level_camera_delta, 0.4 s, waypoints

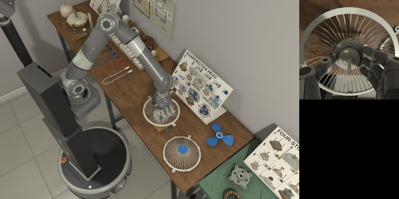R 72 1256 844, 0 100 0, 55 0 -83, 65, tips 0 -45 176, 30 42 178, 0 43 178, -30 42 177. Base. Camera 1388, 0 80 60, 100 0 0

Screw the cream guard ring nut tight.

R500503500500449500501t500500500i500500500m500500499r500500500
